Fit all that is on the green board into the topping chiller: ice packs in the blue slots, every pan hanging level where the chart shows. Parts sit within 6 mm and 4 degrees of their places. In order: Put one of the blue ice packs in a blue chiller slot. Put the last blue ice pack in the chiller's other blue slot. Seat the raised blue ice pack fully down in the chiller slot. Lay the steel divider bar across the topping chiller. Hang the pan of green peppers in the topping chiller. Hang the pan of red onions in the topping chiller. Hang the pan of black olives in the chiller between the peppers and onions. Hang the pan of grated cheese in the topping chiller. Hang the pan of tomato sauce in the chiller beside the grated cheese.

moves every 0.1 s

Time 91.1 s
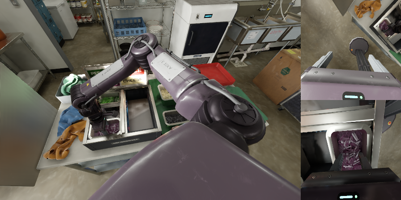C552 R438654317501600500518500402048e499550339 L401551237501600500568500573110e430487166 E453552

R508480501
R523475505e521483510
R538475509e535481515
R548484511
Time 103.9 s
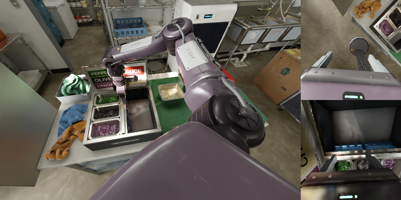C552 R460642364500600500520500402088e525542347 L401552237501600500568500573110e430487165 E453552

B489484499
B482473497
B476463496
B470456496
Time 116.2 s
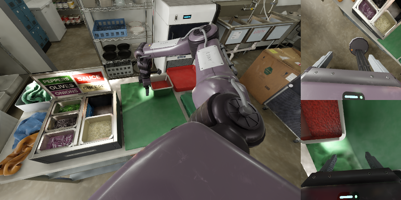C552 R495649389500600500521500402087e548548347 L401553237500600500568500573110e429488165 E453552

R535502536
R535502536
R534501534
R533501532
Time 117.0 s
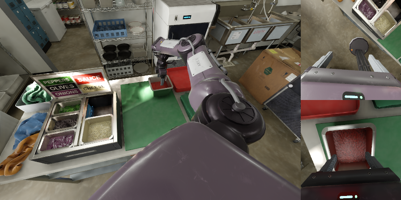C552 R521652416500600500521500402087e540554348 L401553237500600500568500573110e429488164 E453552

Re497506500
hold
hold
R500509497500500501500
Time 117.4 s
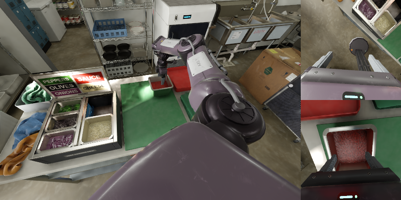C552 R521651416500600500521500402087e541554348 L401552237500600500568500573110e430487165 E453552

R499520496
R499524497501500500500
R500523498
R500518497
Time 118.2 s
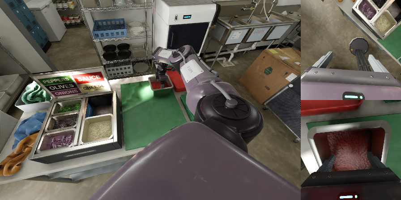C552 R521665416500600500521500402104e535564347 L401552237500600500568500573110e430487165 E453552

hold
hold
hold
hold
R497488494
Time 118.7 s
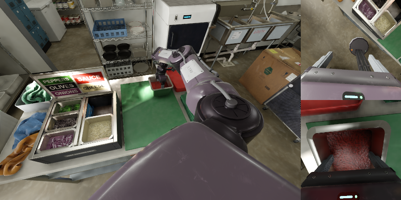C552 R521665416500600500521500402106e536564347 L401552237500600500568500573110e430487165 E453552

R492477488
R483468479
R474466468
R468469462
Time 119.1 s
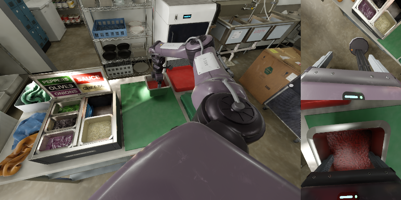C552 R512653405500600501521501402106e548554346 L401552236500600500568500573110e429487164 E453552

R466475459e512486499
R465478459
R465478461
R466478461
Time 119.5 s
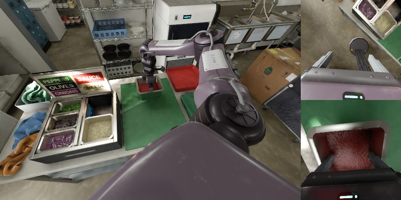C552 R497645389500600501521501402106e553550346 L401552236501600500568500573110e430487165 E453552

R466478460
R464478461e488490502
R462477463500500501500e478486503
R460478466e473485503
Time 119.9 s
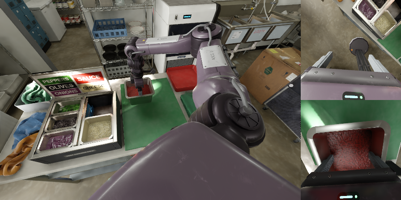C552 R481636373500600501520501402106e548546347 L401552236500600500568500573110e430488165 E453552

R456480469e465483502
R455484474e459484500
R452486478e455487498
R450490482e449488494
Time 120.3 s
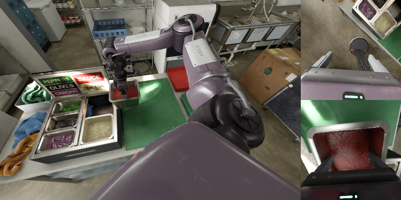C552 R460631362500600500520500402106e532540347 L401552237500600500568500573110e430488165 E453552

R448493485e448494491
R448493489e446500487
R447494491e444502482
R448495493
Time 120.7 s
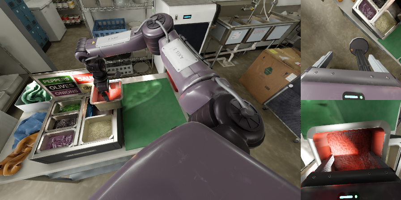C552 R436630358500600500521500402106e509538341 L401552236500600500568500573110e431487165 E453552

R449498494
R458514495
R470530496
R486540498
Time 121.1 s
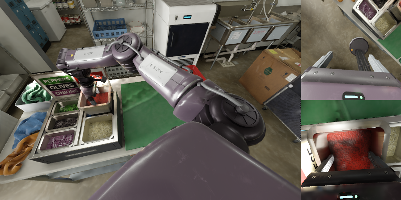C552 R419640356500600500521500402106e488546330 L402552236501600500568500573110e431487165 E453552

R498541500
R505534502
R506522501
R505509500
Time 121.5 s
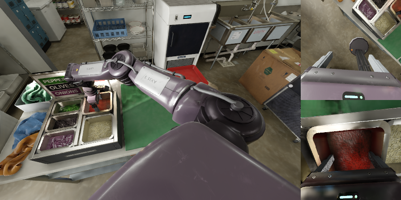C552 R419654356499600500521500402106e483557325 L402552236501600500568500573110e431487164 E453552

hold
R503496499
hold
R503498499
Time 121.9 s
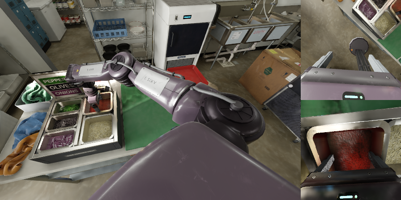C552 R419654357499600501521501402106e483558325 L402552236501600500568500573110e431487165 E453552

R503503499
R502509499
R503509499
R503506498500500500500
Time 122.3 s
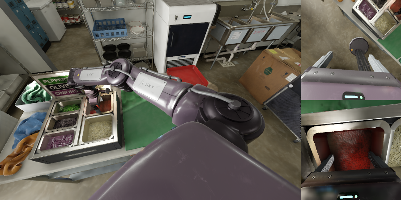C552 R418659357500600500521500402106e481562322 L402552236501600500568500573110e431487164 E453552

R503504498
R503503498
R504500498
hold
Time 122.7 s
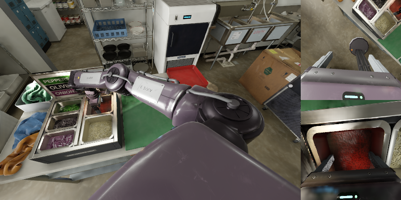C552 R418661357500600500521500402106e479565320 L402552236501600500568500573110e431487165 E453552

hold
R504498498500500500490
R504497498500500500490
R504497498500500500490
hold
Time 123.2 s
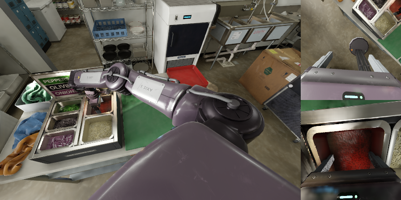C552 R418661357500600500521500402106e480564320 L402552236501600500568500573110e431487165 E453552

R504496498
R504497498500500500494
R504496499
R504493499
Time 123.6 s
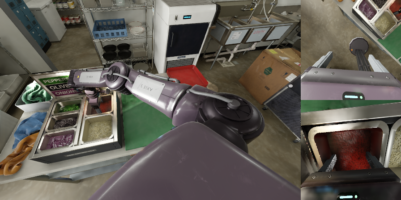C552 R418660358500600500521500402091e480563321 L401552236501600500568500573110e430487165 E453552

R503488498
R503481498
R505468498
R507458497
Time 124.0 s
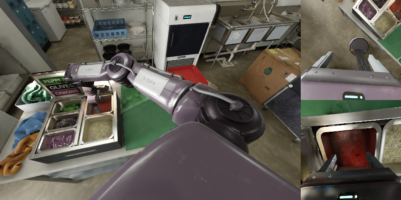C552 R418651357499600500521500402091e483557325 L401552236501600500568500573110e431487165 E453552

R514457491
R523461484
R531469479e535475524
R537478475499500499520e535474519
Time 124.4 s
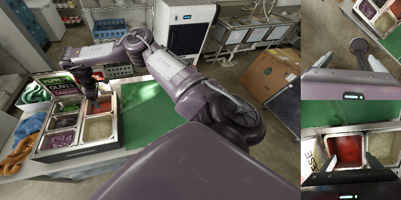C552 R426634351499600501521501402091e497544337 L402552236501600500568499573110e431488165 E453552

R539484473e535477515
R539485472e533479511
R537486473e532483509
R534488475e527490507
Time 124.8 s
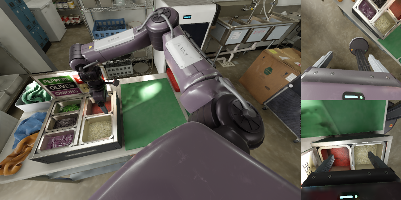C552 R443627340499600501521501402110e513534343 L401552237501600500568500573110e430488165 E453552

R528490480e522494505
R520492486e513492501
R511496492
hold
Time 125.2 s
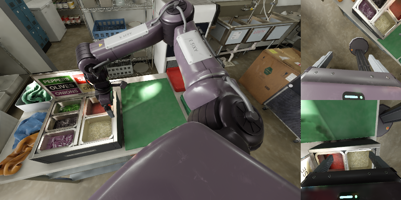C552 R451624334500600500521500402110e521531344 L401552237501600500568500573110e430487165 E453552

R501499499500500500500
hold
hold
hold
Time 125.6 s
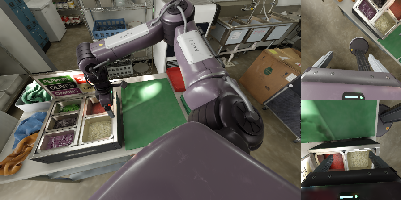C552 R451624334500600500521500402110e521531344 L401552237501600500568500573110e430487165 E453552

hold
R502500499
hold
hold
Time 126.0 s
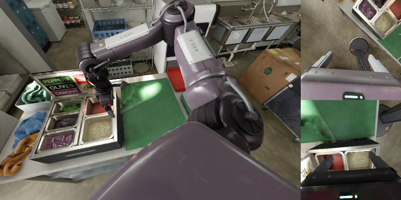C552 R452624334500600500521500402110e521531344 L401552237501600500568500573110e430487165 E453552

hold
hold
hold
hold
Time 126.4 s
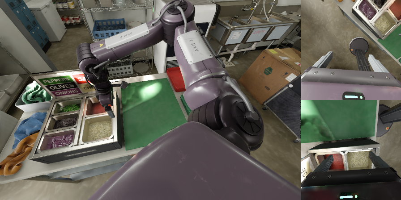C552 R452624334500600500521500402110e521531344 L401552237501600500568500573110e430487165 E453552

done
